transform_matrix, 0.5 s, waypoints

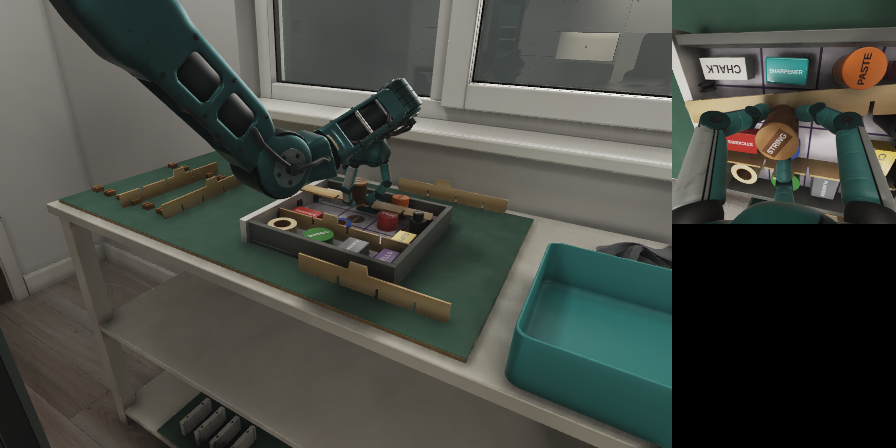R 555 189 71, 1 21 -98, -8 -97 -21, 36, tips 0 -28 152, 21 12 150, -23 13 151. Base. Camera 58 -484 407, 49 75 -43, 84 -54 1
matrix: 0.996 -0.085 0.015 0.555 -0.086 -0.975 0.205 0.189 -0.003 -0.206 -0.979 0.071; gripper: 0.036; thumb: 0.000 -0.028 0.152; index: 0.021 0.012 0.150; middle: -0.023 0.013 0.151
base: 0.000 0.000 0.000

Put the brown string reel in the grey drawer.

matrix: 0.996 -0.089 0.002 0.554 -0.087 -0.976 0.201 0.189 -0.016 -0.200 -0.980 0.059; gripper: 0.045; thumb: 0.000 -0.032 0.152; index: 0.026 0.015 0.152; middle: -0.027 0.015 0.152
